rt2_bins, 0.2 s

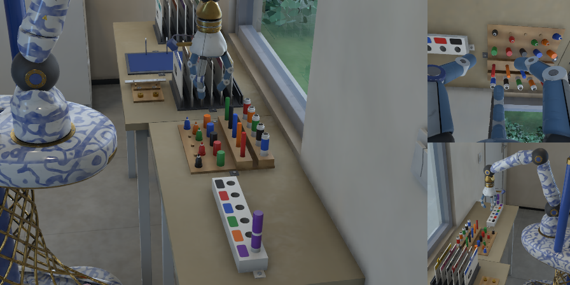R 452 140 227, -1 -1 -100, 7 100 -1, 59, tips 0 -45 147, 29 17 147, -30 17 147. Base. Camera 758 -1243 867, -18 85 -49, 98 22 3

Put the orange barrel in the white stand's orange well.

0 142 159 116 128 129 126 172 128 134 127 128 128 127 128 128 127 128 128 128
